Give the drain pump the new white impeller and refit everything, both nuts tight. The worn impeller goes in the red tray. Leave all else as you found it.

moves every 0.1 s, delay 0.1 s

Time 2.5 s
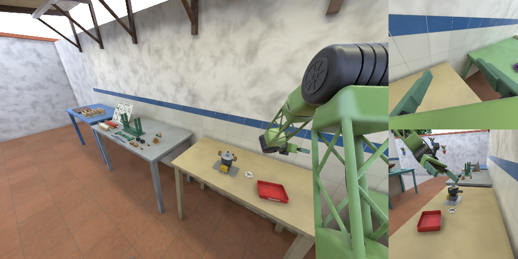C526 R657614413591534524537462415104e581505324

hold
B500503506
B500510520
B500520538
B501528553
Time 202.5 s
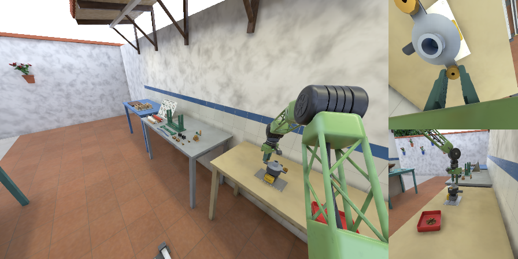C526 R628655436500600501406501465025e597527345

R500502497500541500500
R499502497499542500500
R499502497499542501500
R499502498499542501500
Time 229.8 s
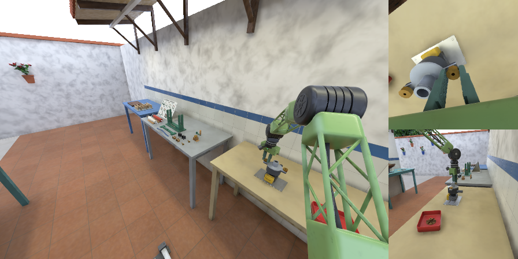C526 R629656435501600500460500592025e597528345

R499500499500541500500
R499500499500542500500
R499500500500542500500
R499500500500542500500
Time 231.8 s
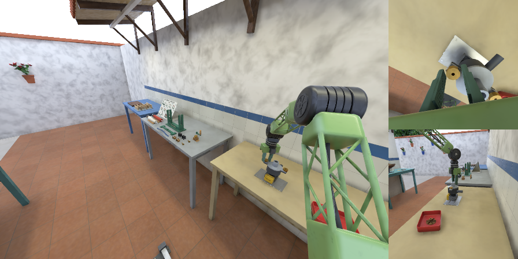C526 R629656435500600500600500506034e597528345

R500500500500459500500
R500500500500459500500
R499500500500458500500
R499500500500458500500
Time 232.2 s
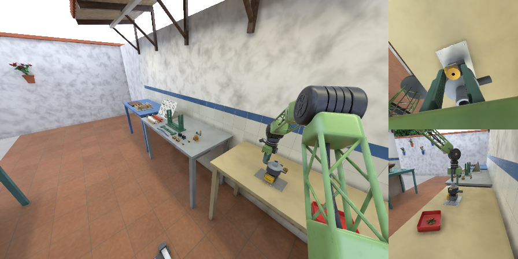C526 R629656435500600500579500562034e597528345

R500500500500459500500
R501500500500459500500
R500500500500459500500
R500500500500458500500
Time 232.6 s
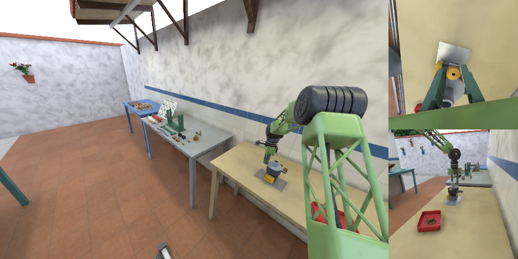C526 R629656435500600500529500596034e597528345

R500500500500458500500
R500500500500459500500
R500500500500459500500
R500500500499459500500
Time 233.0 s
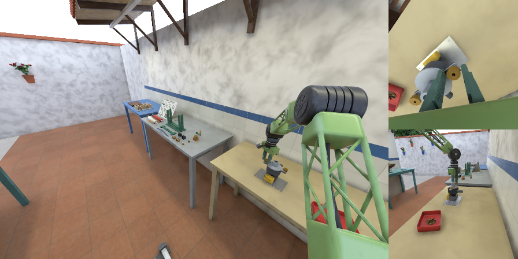C526 R628656435500600500469500595034e597528345

R500500500499459500500
R500500500500458500500
R500500500500458500500
R500500500500459500500
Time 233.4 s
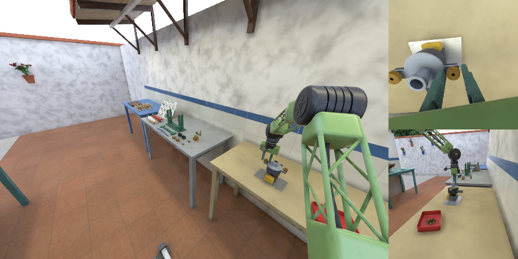C526 R628656435500600500419500559034e597528345

R500500500500459500500
R500499500500459500500
R500500500500458500500
R500501500500458500500
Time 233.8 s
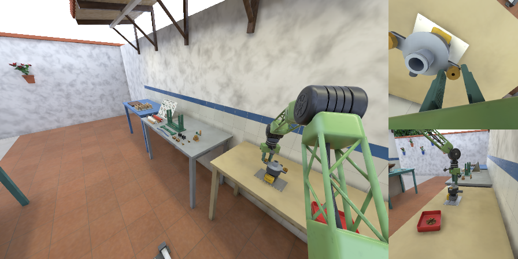C526 R628656435500600500400500503034e597527345

R500500500499459500500
R500500500499461500500
R500500500500470500500
R500500500500481500500
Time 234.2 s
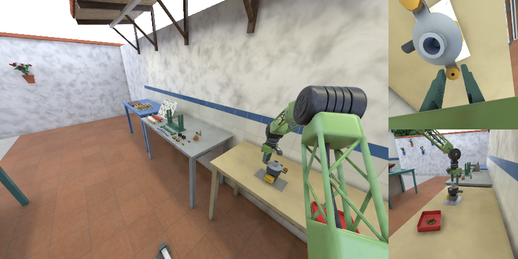C526 R628656435500600500415500447034e597528345

R500499500500491500500
hold
hold
R500500500500500500481
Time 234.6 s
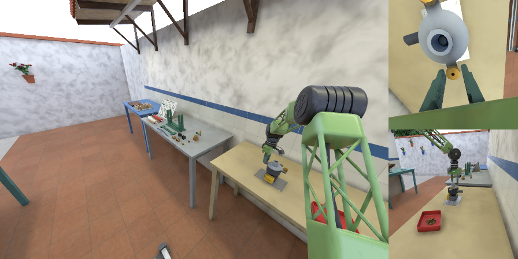C526 R628656435500600500422500437034e597528345

hold
hold
hold
hold
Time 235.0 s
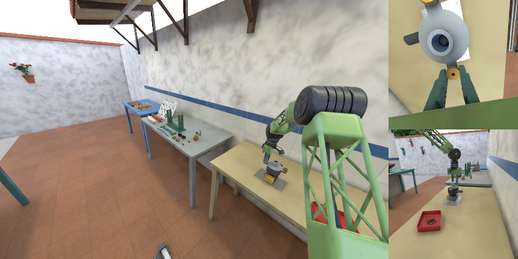C526 R629656435500600500422500437025e597528345

hold
R499500500500503500500
R499500500500517500500
R499500500500532500500
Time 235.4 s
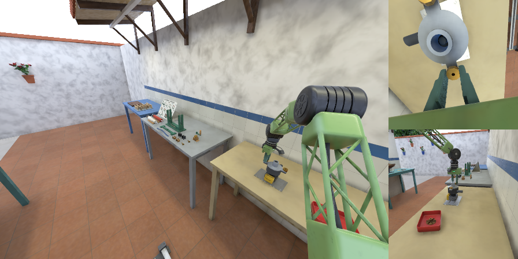C526 R629656435500600500420500441025e597528345

R500500500500540500500
R500500500500542500500
R500500500500542500500
R499500500500542500500
